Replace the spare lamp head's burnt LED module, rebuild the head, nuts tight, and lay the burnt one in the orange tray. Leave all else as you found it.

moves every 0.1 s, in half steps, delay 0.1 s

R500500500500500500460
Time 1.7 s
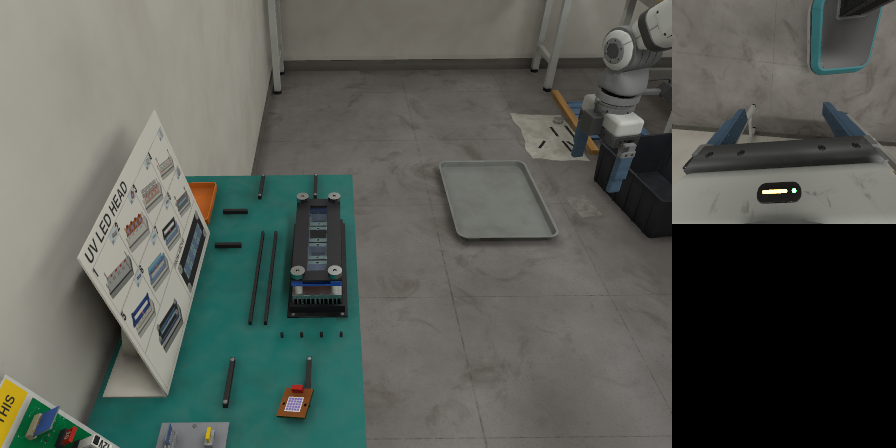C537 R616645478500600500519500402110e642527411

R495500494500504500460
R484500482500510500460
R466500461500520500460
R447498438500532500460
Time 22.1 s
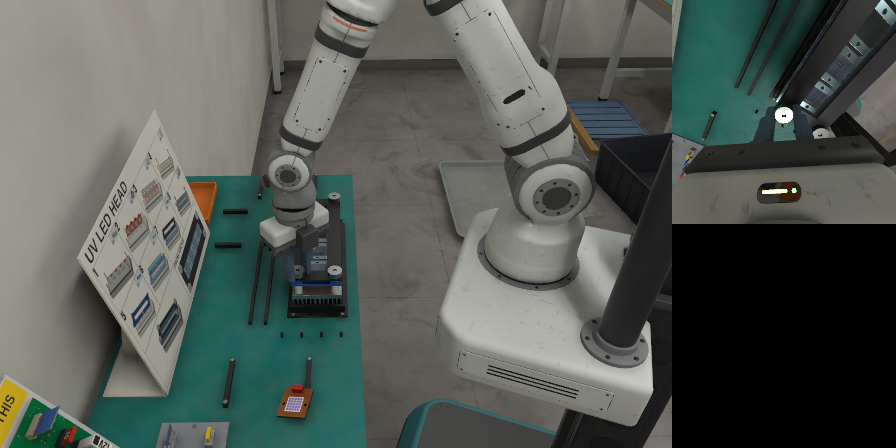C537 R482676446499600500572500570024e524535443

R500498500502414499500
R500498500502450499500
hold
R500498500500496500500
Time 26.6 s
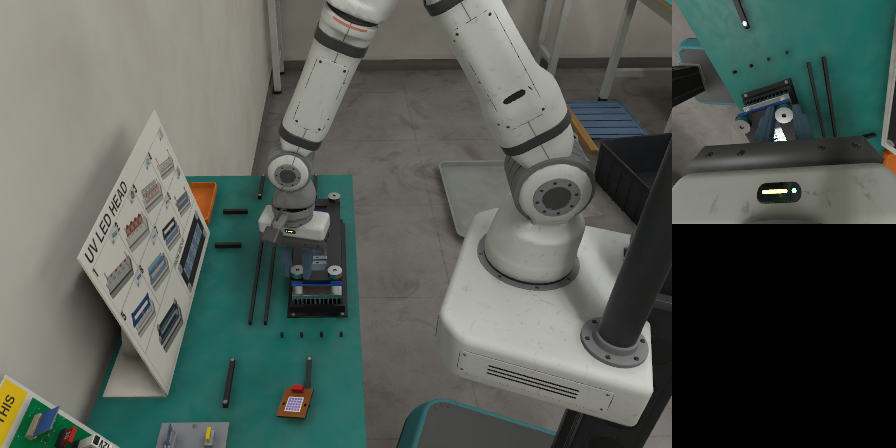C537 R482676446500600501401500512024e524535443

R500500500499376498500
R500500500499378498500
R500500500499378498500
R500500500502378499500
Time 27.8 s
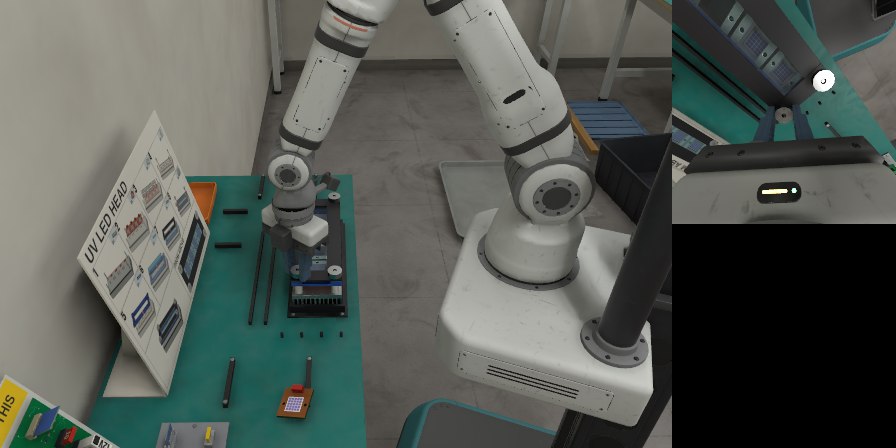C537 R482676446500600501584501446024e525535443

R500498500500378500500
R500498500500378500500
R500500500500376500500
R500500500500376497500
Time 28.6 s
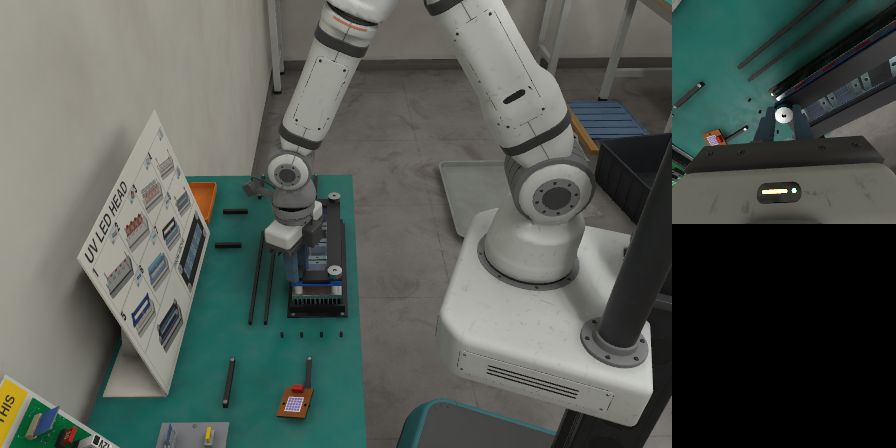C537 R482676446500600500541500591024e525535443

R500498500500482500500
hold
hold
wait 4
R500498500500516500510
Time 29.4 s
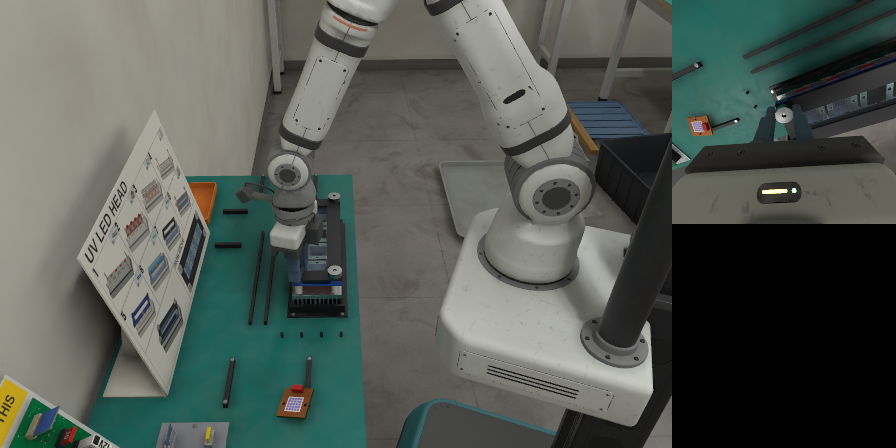C537 R482676446500600500528500596024e525535443

R500498500500538500508
R500498500500574500500
R500498500500604500500
R500498500500620500500
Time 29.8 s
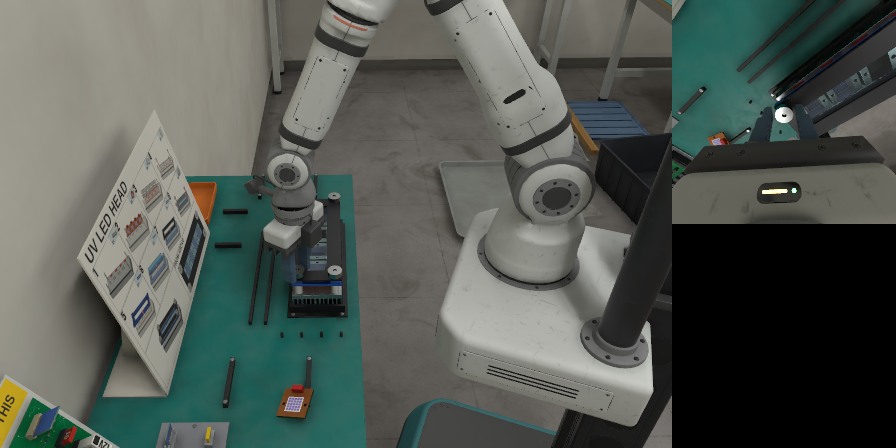C537 R482676446500600500562500578032e525535443

R500500500500622500500
R503500500500622500500
R502500499500622500500
R500500500501624502500
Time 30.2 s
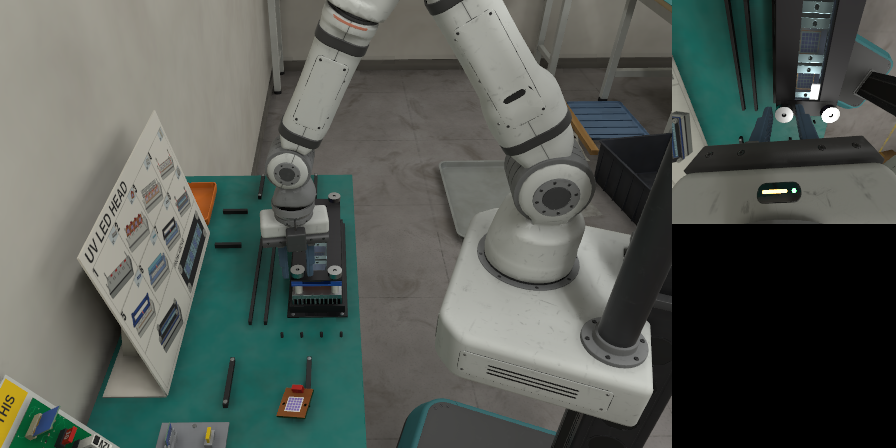C537 R482676446500600500600500501032e525535443

R500500500501624502500
R500500500500622500500
R500498500500622500500
R500500500500622500500
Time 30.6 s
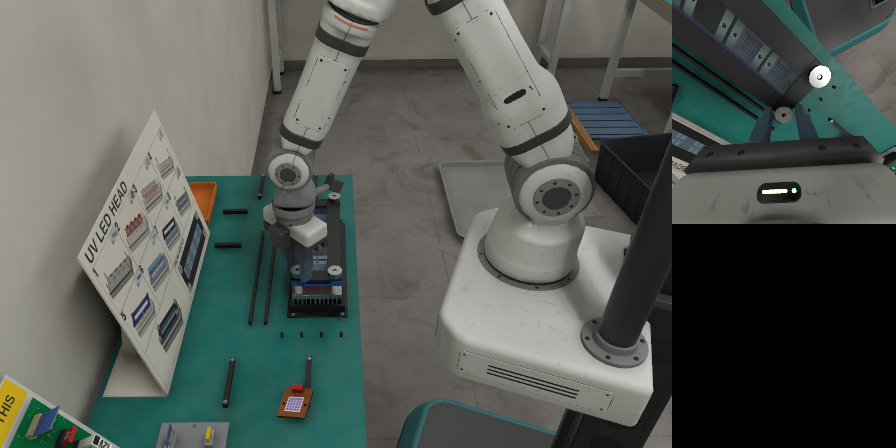C537 R482676446499600501571501430032e525535443

R500500500500622500500
R500500500500622500500
R500498500500624500500
R500500500500624500500
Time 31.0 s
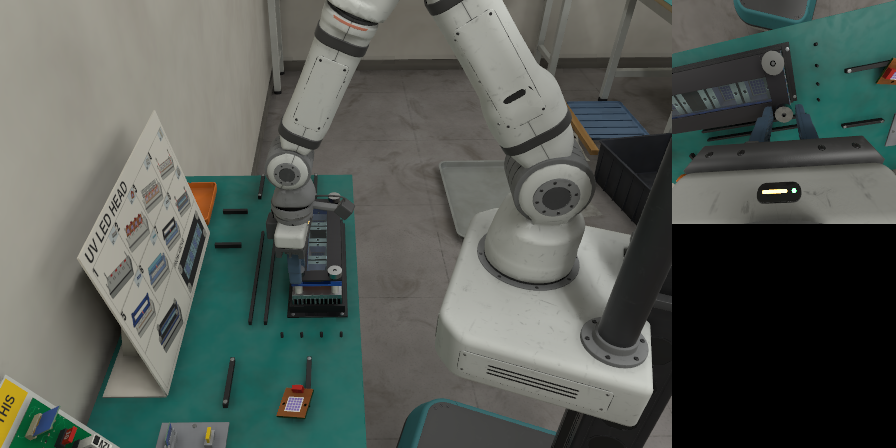C537 R482676446500600501479501402032e525535443

R500500500501622502500
R500500500501622502500
R502498499500622500500
R500500500500624500500
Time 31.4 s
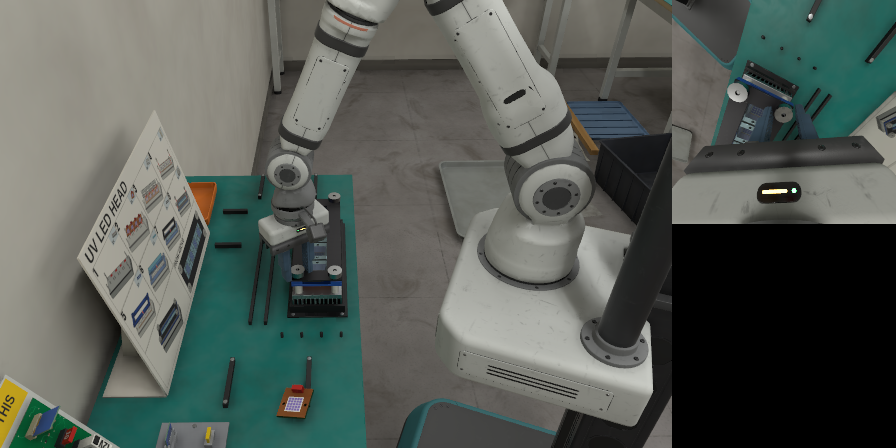C537 R482676446500600501410500455032e525535443

R500500500501624502500
R500500500501622502500
R500498500500618503500
R501500502498606501500
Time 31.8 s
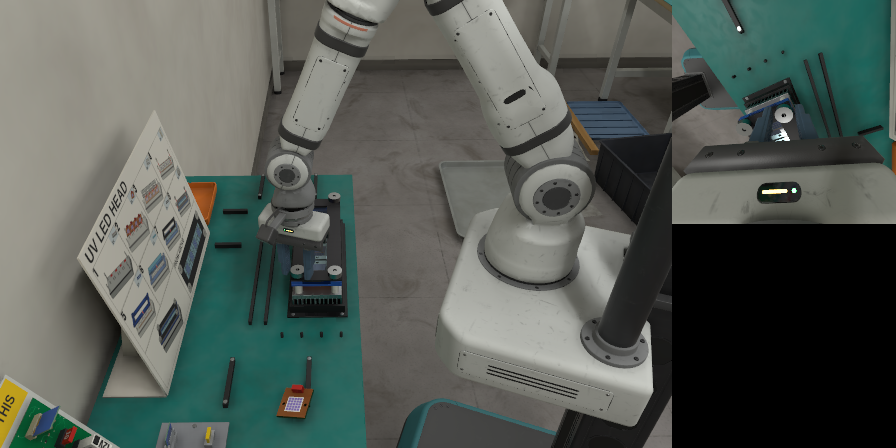C537 R482676446500600501409500542032e525535443

R501500502500586500500
R500500500500550500500
R499500498500518500500
hold
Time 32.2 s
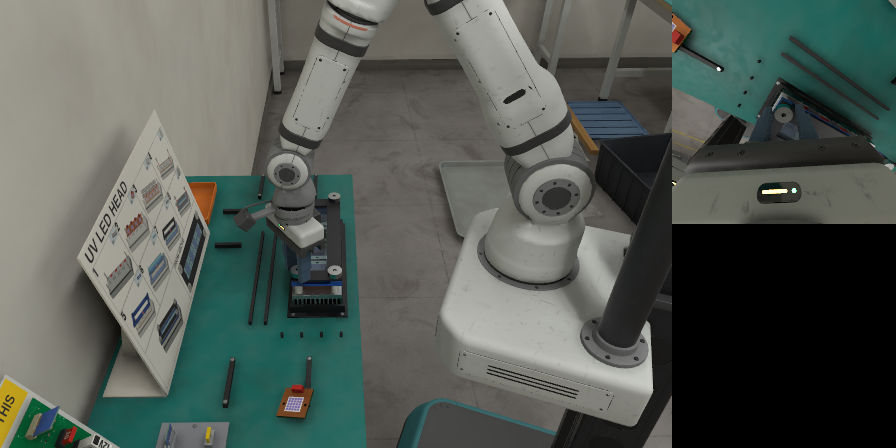C537 R482676446500600500441500581032e525535443

hold
hold
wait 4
R503500500500484500468
R503500500500462500500
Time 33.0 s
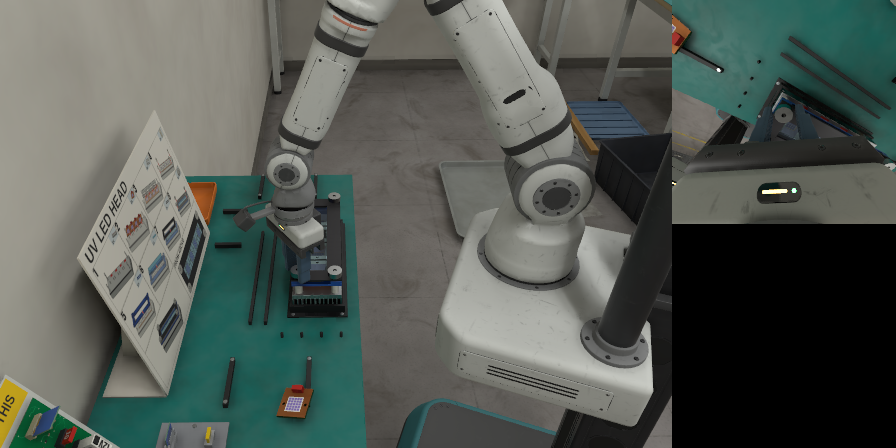C537 R482676446500600500441500581032e525535443

R500500500500426500500
R500500500500396500500
R500500500500382500500
R500500500500378500500
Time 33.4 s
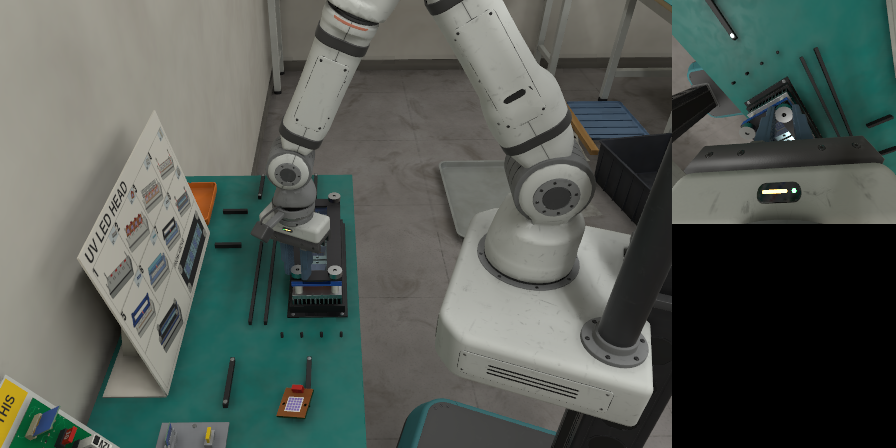C537 R482676446500600501410500544023e525535443

R500500500500376500500
R500500500499376498500
R500500500500378497500
R502500499502378499500
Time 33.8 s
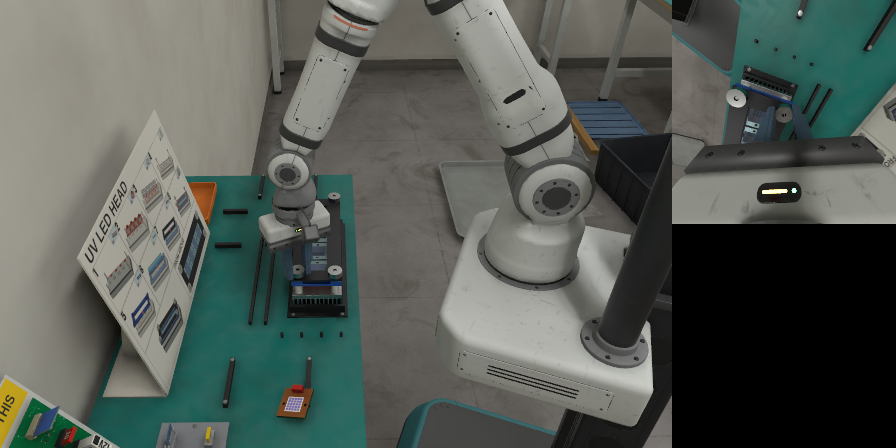C537 R482676446500600500415500447023e525535443

R502500499500378500500
R502500499500376497500
R502500499502376499500
R502500499500378500500
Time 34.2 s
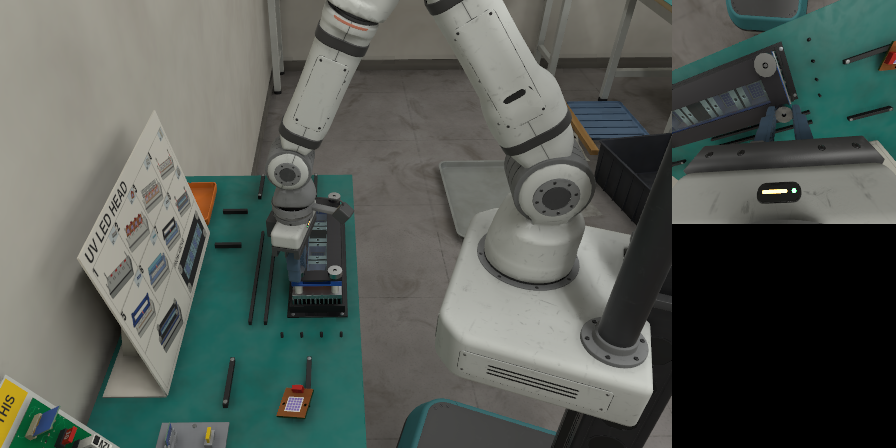C537 R482676446500600500488500401023e525535443

R501500502502378499500
R501500502502376499500
R501500502500376497500
R501500502502378499500
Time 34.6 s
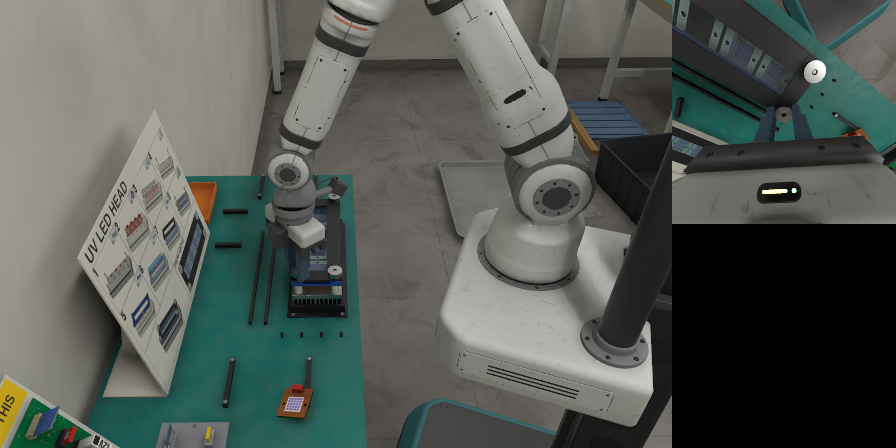C537 R482676446499600500570501429023e525535443

R501500502500378500500
R501500502500376500500
R501500502502376499500
R501500502502378499500
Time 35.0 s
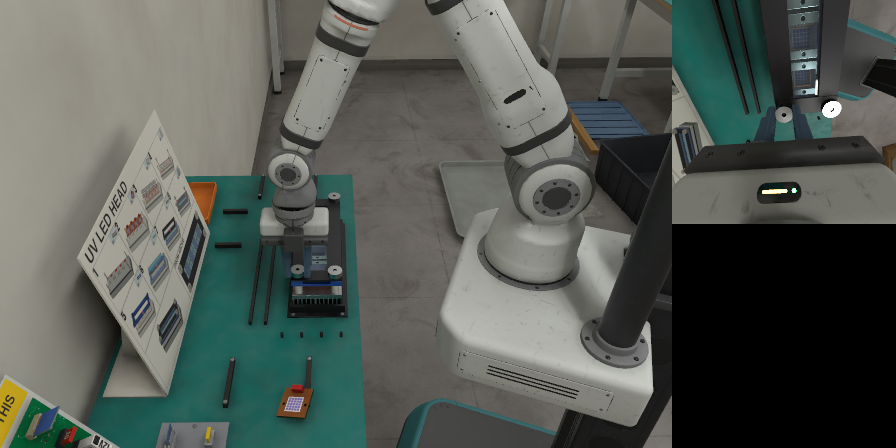C537 R482676446499600500599501511023e525535443

R501500502502378499500
R500500500502380499500
R500500500502394499500
R500500500502414499500
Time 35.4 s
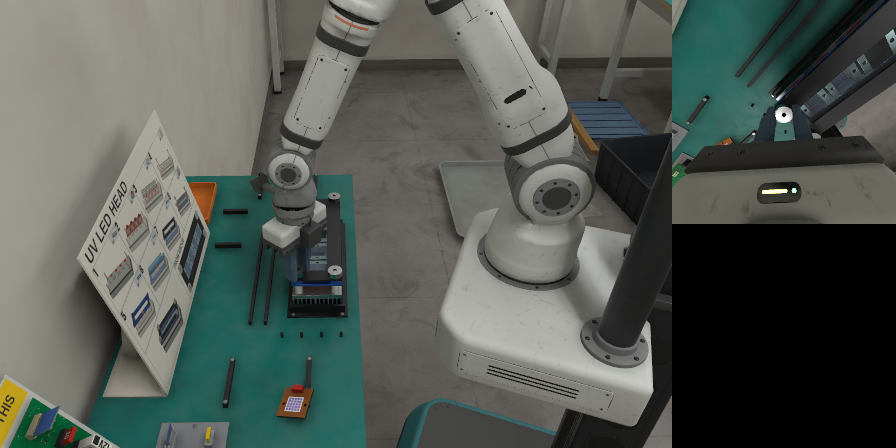C537 R482676446499600500556500583023e525535443

R500500500502448499500
hold
hold
hold
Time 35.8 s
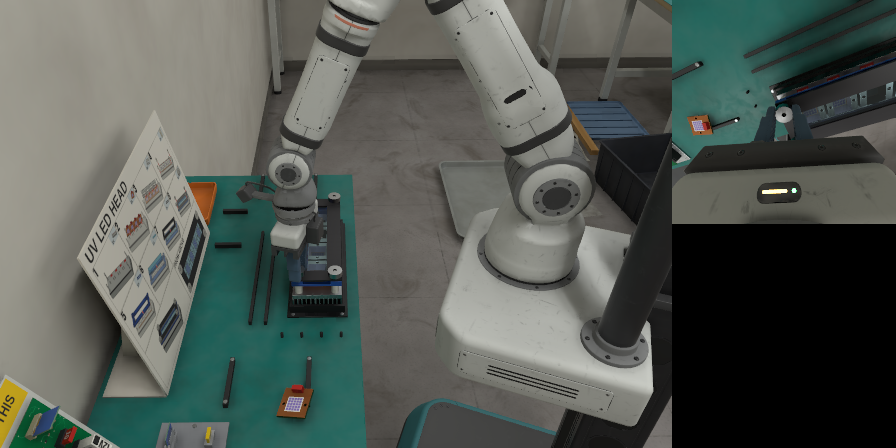C537 R482676446499600500527500596023e525535443

R500500500502516499510
R500500500500538500509
R500500500500574500500
R500498500502604499500
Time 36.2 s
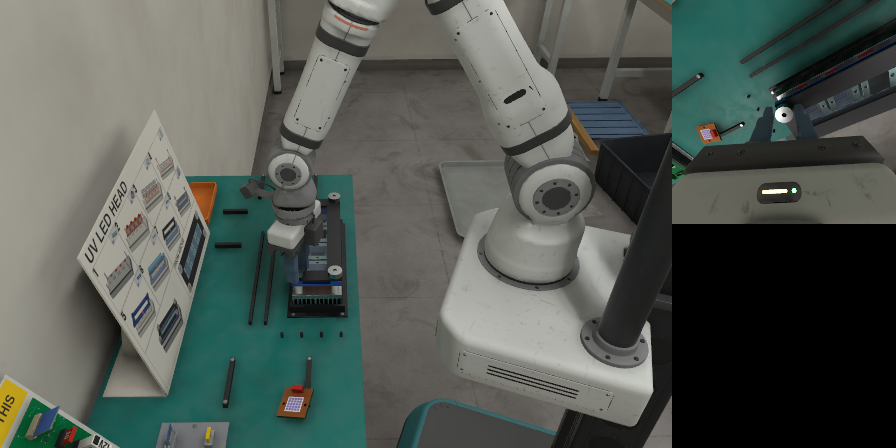C537 R482676446499600500545500589032e525535443

R500498500502620499500
R500500500500622500500
R501500502501624502500
R501500502501624502500
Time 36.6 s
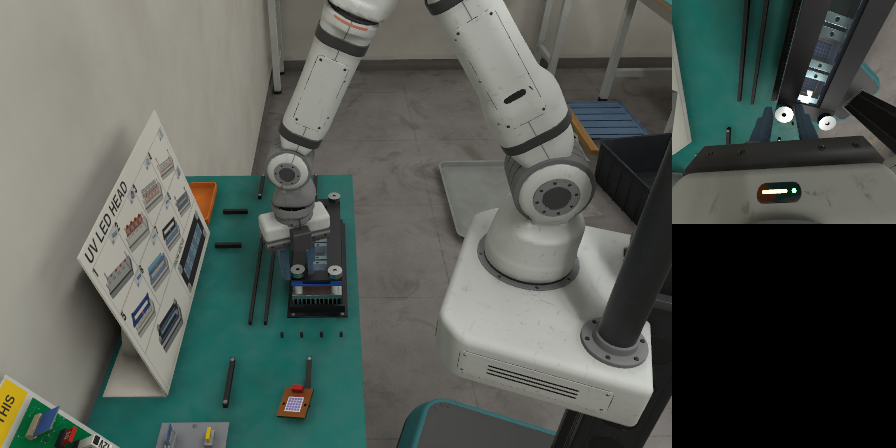C537 R482676446500600500597500524032e525535443

R500500500500622500500
R500500500500622500500
R500500500500622500500
R500500500501622502500
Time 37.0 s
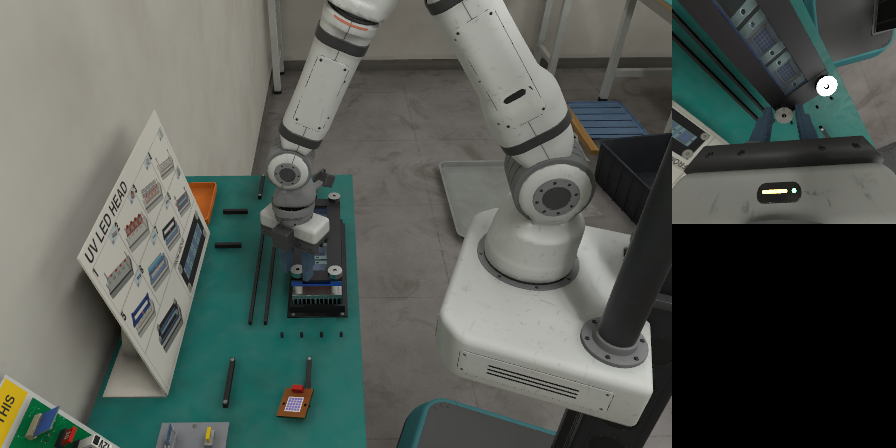C537 R482676446500600501585500448032e525535443

R500500500501624502500
R500500500500624500500
R500498500500622500500
R500498500500622500500
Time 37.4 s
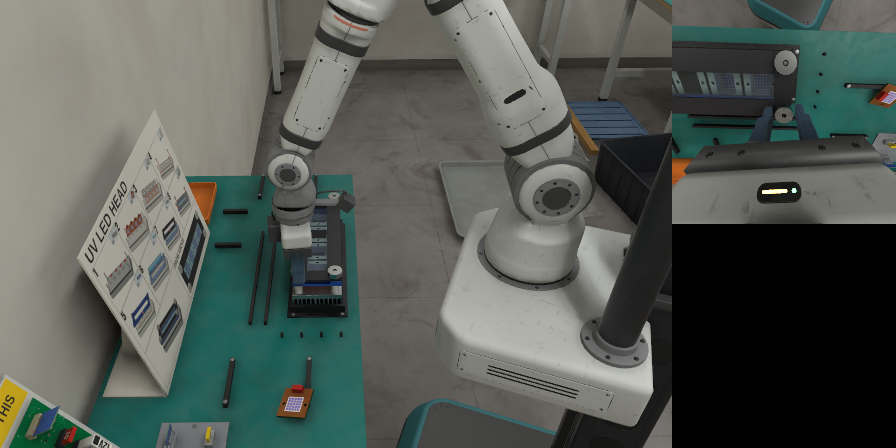C537 R482676446500600501501501400032e525535443

R500500500501622502500
R500500500501622502500
R500500500498622501500
R500500500498624501500
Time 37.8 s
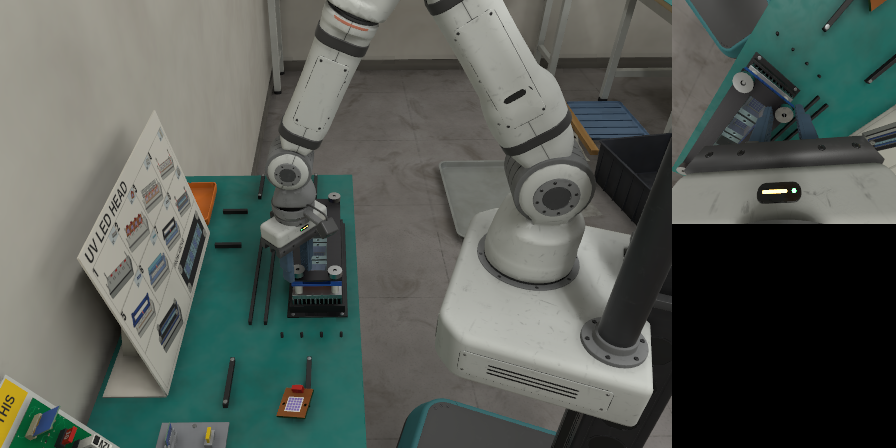C537 R482676446500600501423501436032e525535443

R500500500500624500500
R500500500501622502500
R500500500501622502500
R502498499500620500500
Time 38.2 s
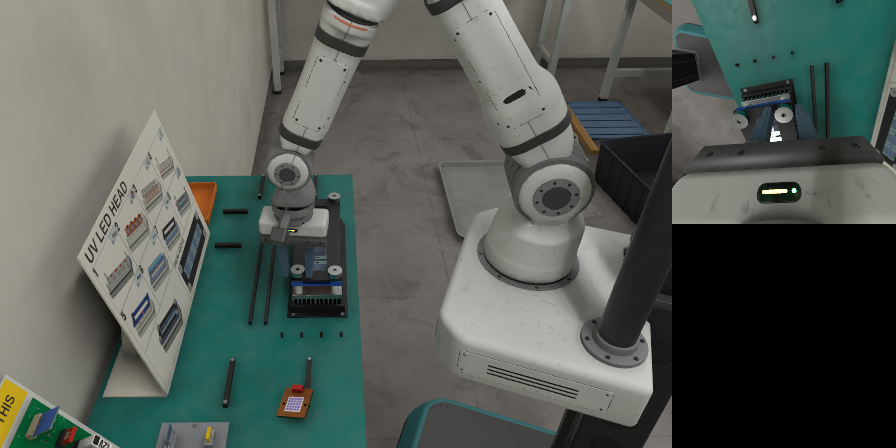C537 R482676446500600501402500521032e525535443

R500498500500606500500
R500500500500586500500
R500500500500550500500
R500500500500518500500
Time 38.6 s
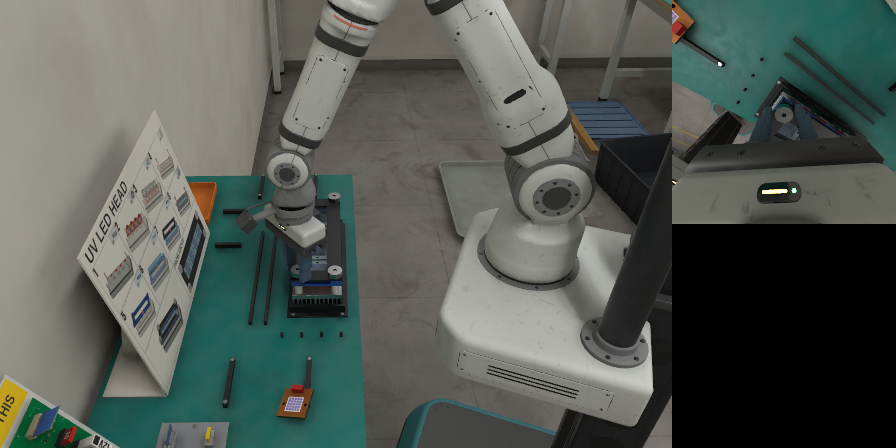C537 R482676446500600500439500580032e525535443

hold
hold
R500500500500484500468
R500500500500462500500
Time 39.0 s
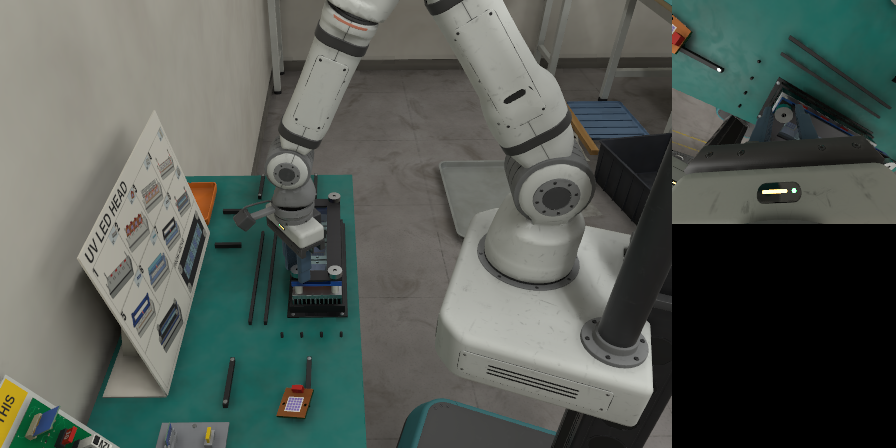C537 R482676446500600500441500581032e525535443

R500500500500426500500
R500498500500396500500
R500498500500380500500
R500498500500376500500
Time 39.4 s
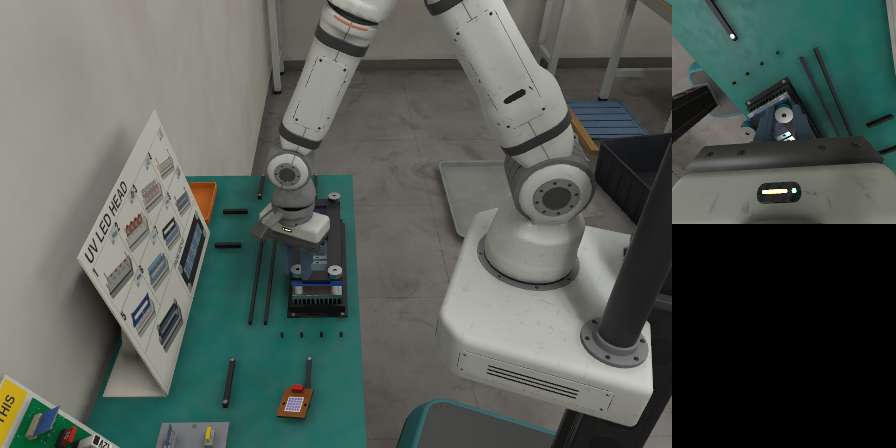C537 R482676446500600501406500534024e525535443

R500498500500376500500
R500498500499378498500
R500498500499378498500
R500498500500378500500
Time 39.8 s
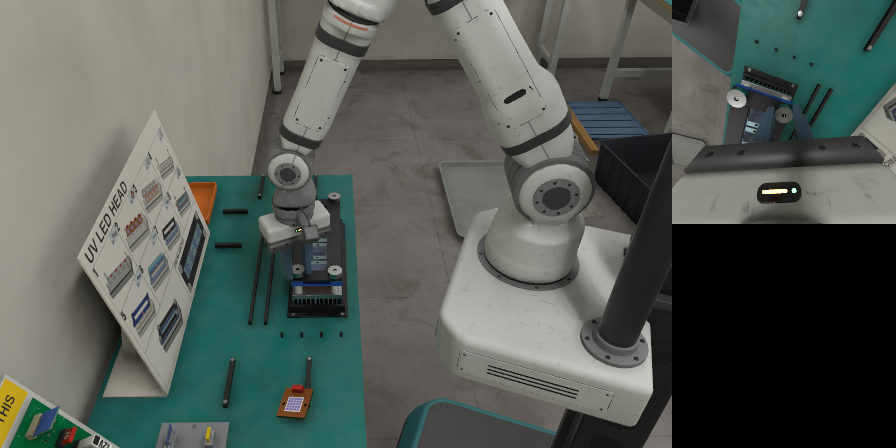C537 R482676446500600501410500457024e525535443

R500498500500378500500
R500498500502376499500
R500498500502376499500
R500498500500378500500
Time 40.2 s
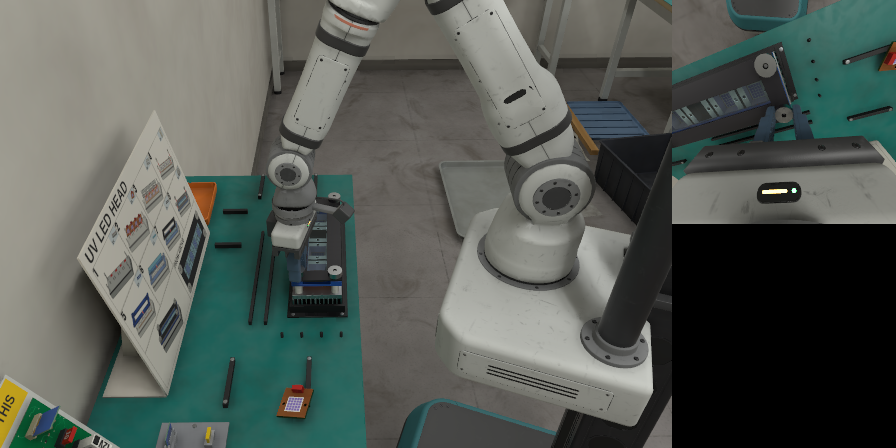C537 R482676446499600500488500401024e525535443

R500498500500378500500
R500498500502376499500
R500498500502376499500
R500498500499378498500
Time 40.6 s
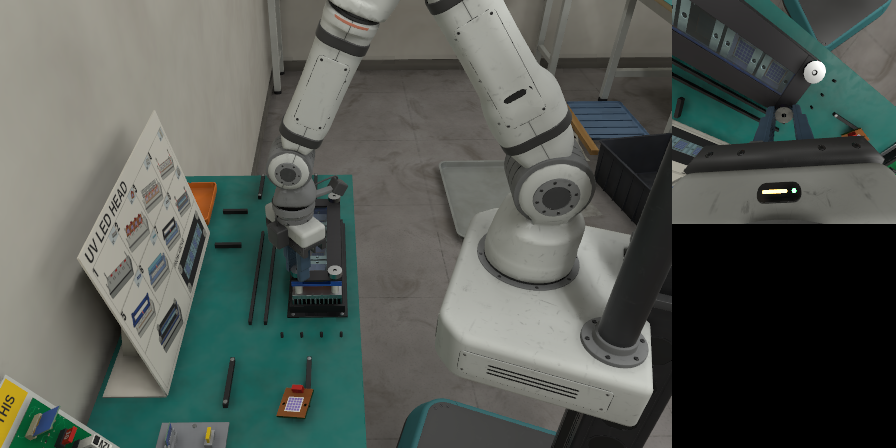C537 R482676446500600501570501429024e525535443

R500498500499378498500
R500498500500378500500
R500498500500378500500
R500498500502376499500
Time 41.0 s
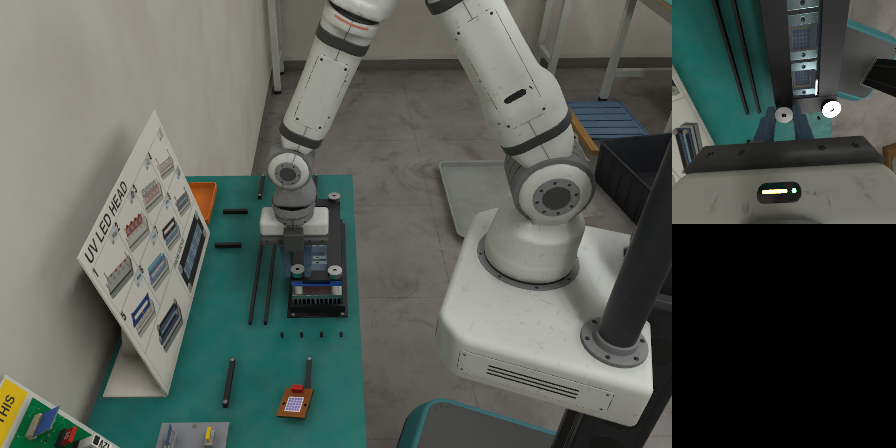C537 R482675446499600500599501510024e525535443

R500498500502376499500
R500496500499380498500
R500496500499394498500
R500498500500414500500
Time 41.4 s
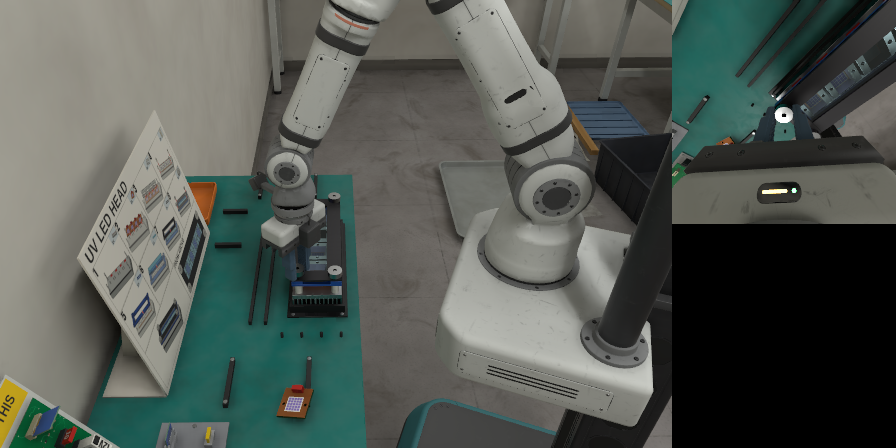C537 R482675446500600500555500583024e525535443

R502498499500450500500
R503498500500482500500
R501500502
hold
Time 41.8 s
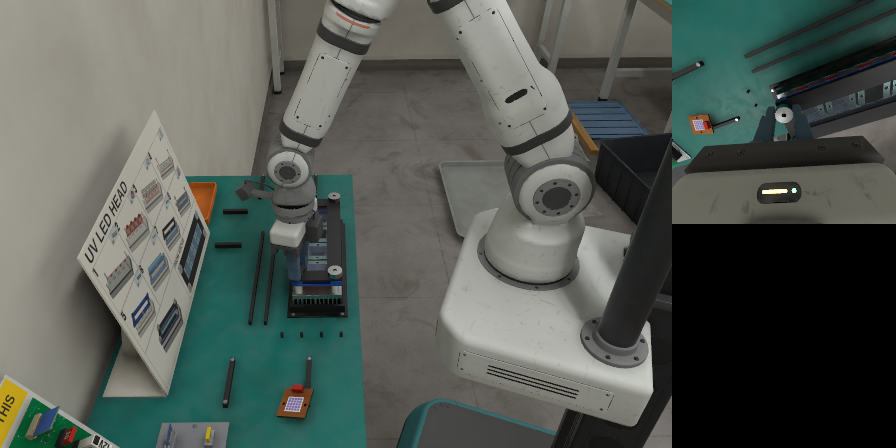C537 R482675446500600501527499596024e526535443

hold
hold
R500490500
R500480500500502500500
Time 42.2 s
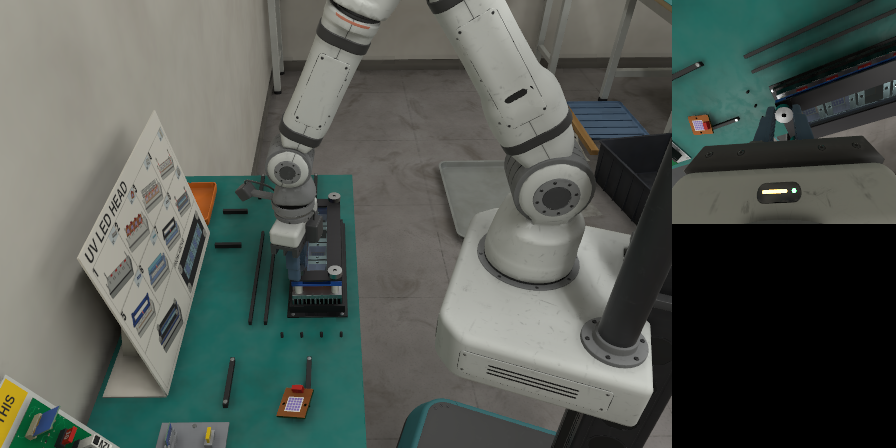C537 R482675446500600501527499596024e526535443

R499474496500512500500
R497474490500528500500
R493484482500556500500
R489494475500580500500
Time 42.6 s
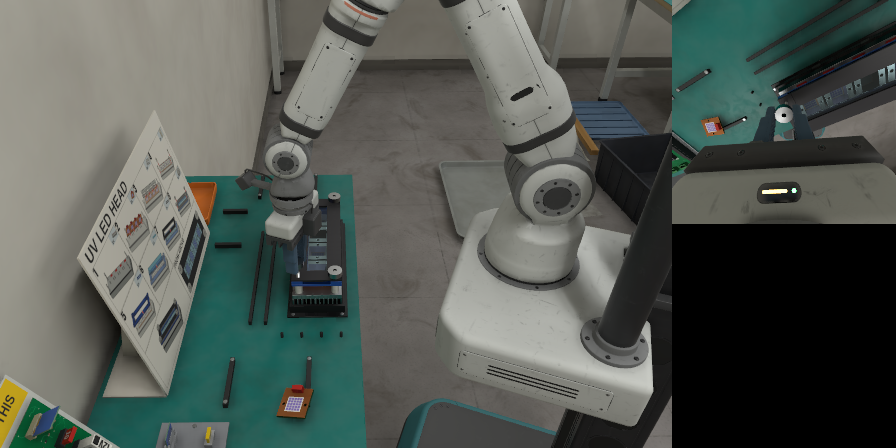C537 R481670445500600501541499591024e529532442

R486500465500594500500
R482500458500602500500
R481500456501606502500
R481500456500608503500
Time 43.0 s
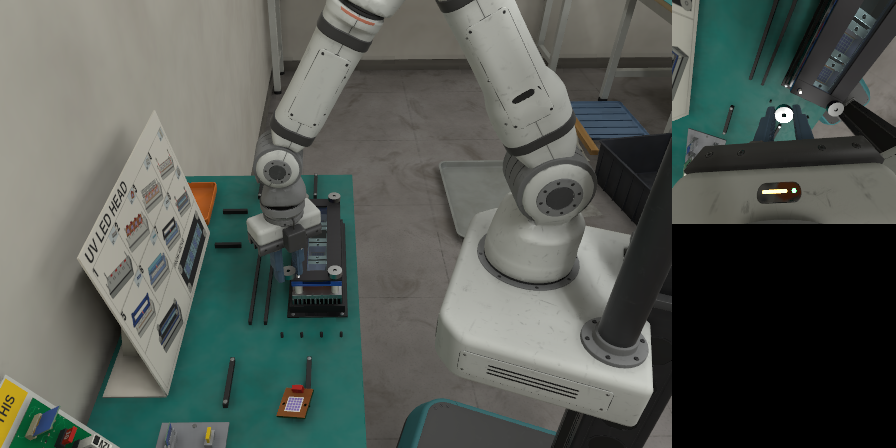C537 R478670437500600501590500543024e528533438

R483500462498608501500
R487500469498606501500
R493508480500606500500
R495518488500608500500
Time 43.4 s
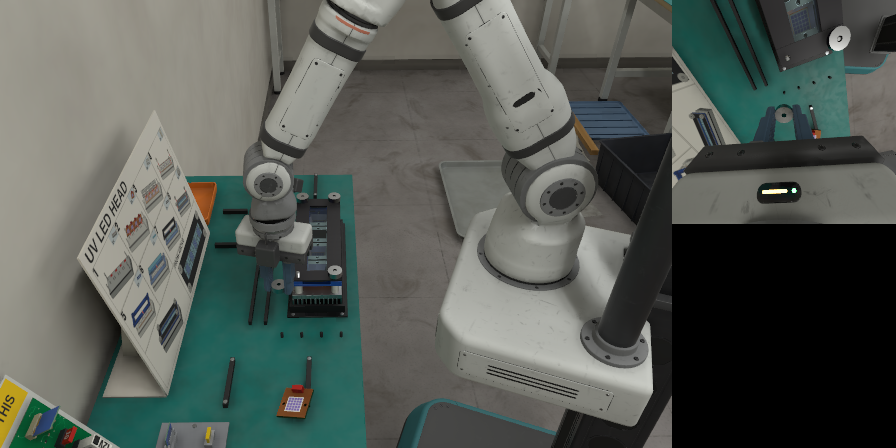C537 R475670429499600500594501467024e527534434

R498536494500608500500
R499552498500606500500
R501560502500600500500
R501558502501590502500
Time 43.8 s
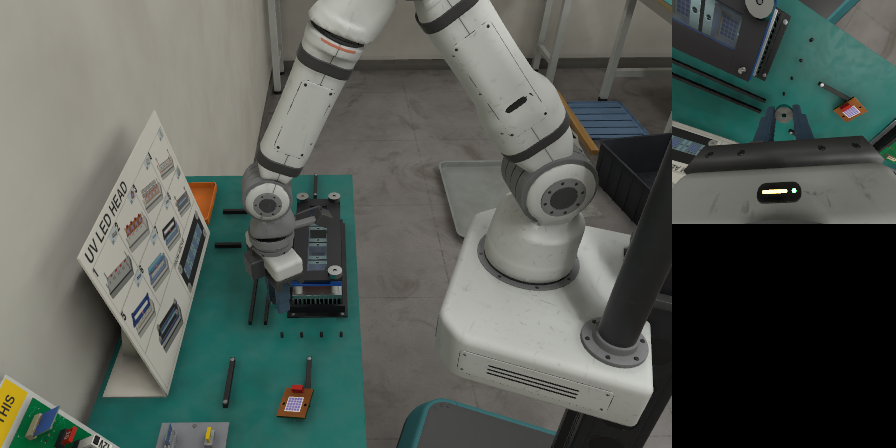C537 R474679428500600500544500410024e520538433

R501544502501568502500
R500526500498542501500
R500510500498520501500
R500502500500508500500
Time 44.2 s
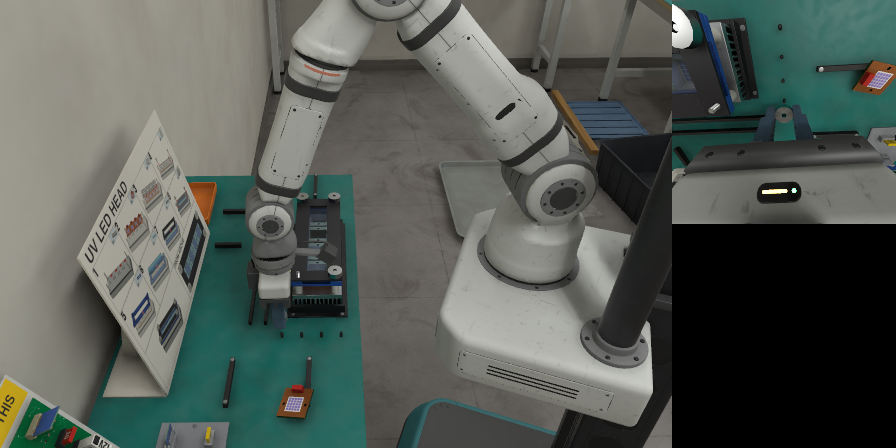C537 R474687429500600500502500400024e513544433

hold
R500500500
hold
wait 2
R500512500
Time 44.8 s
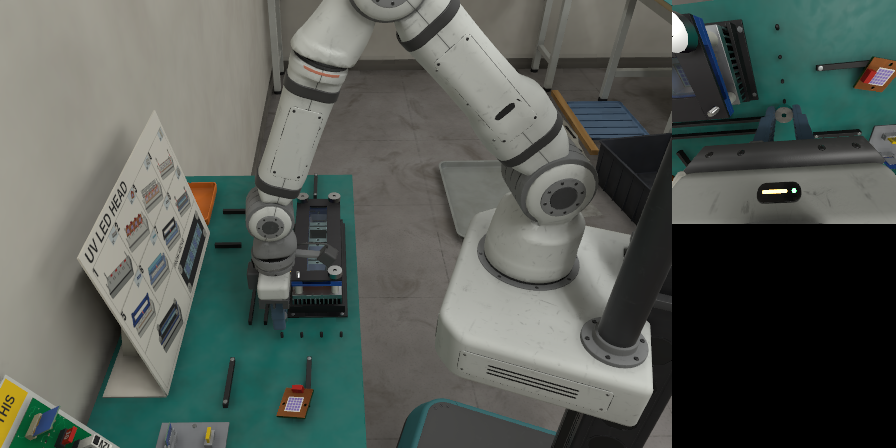C537 R474687429500600500500500400024e513544432

R501524502
R500536500
R500540500
R502534499
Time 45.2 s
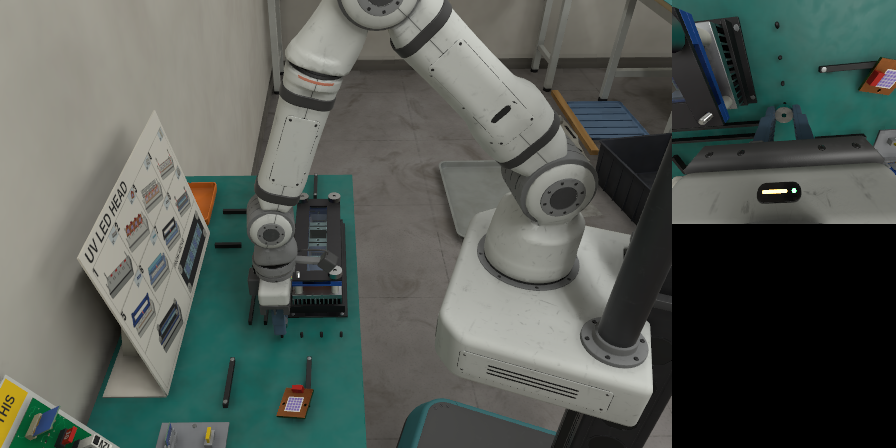C537 R474691429500600500500500400024e510547432

R503524500
R501512502
hold
hold
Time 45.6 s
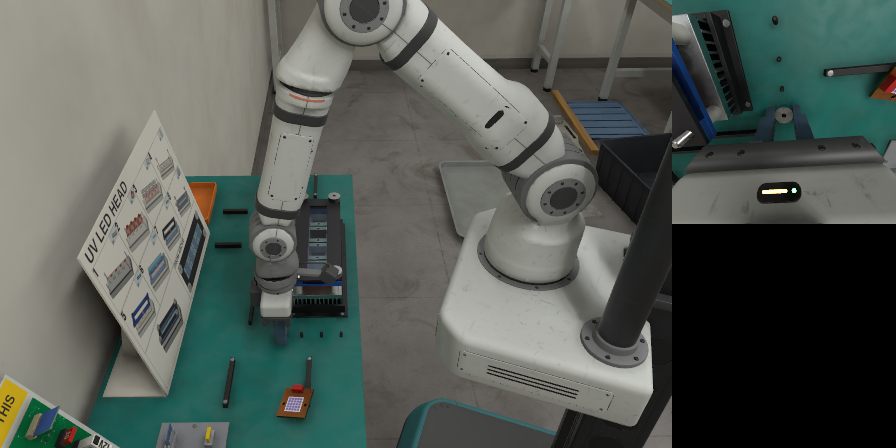C537 R474697429500600500500500400024e506551432

R501500502500500500514
hold
R500498500
R500494500
R500482500
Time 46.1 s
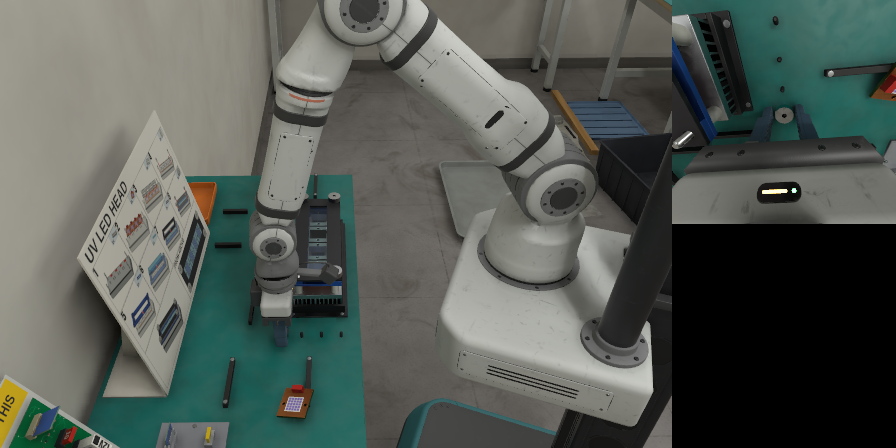C537 R475697429500600500500500400036e506551432

R500468500
R500442500
R500418500500502500500
R500406500500516500500
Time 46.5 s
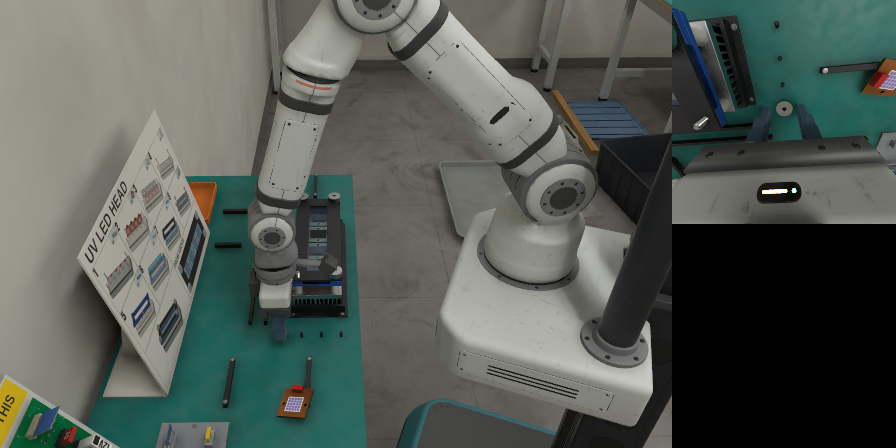C537 R474690429500600500500500400038e511546432

R501410502500534500500
R503432510500562500500
R508456525500588500500
R516480549500606500500
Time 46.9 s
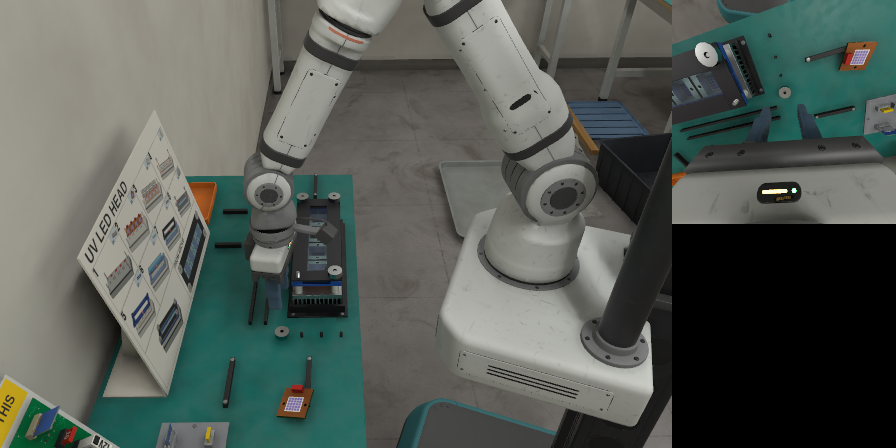C537 R475673429499600500483500401038e525535434

R524494574500614500500
R531500597500616500500
R537500613500614500500
R541500621500614500500
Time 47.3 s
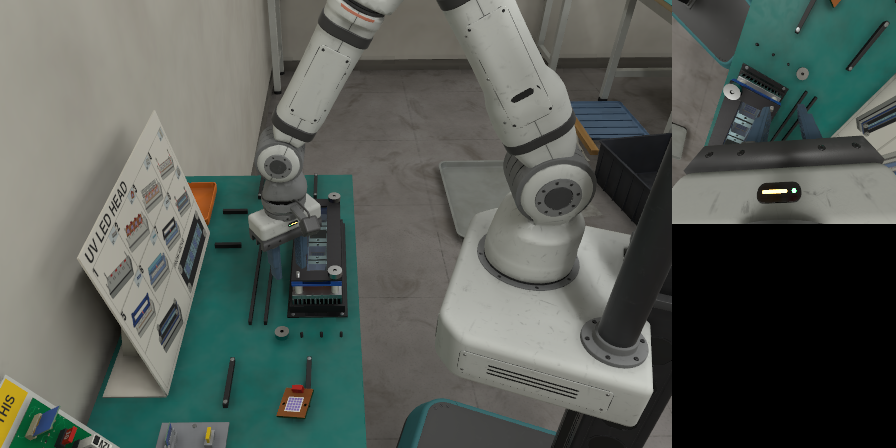C537 R479669444500600500413500451038e529533441

R542498622502616499500
R540498624502616499500
R539500622503614500500
R539500622503614500500
